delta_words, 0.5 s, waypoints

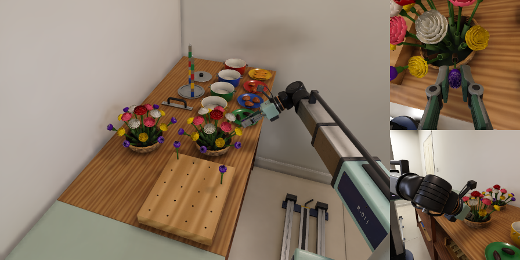R 209 712 913, -82 57 -8, 11 29 95, 16. Camera 773, 1 64 77, 100 -1 0

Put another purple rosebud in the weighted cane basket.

R right 0 open 19
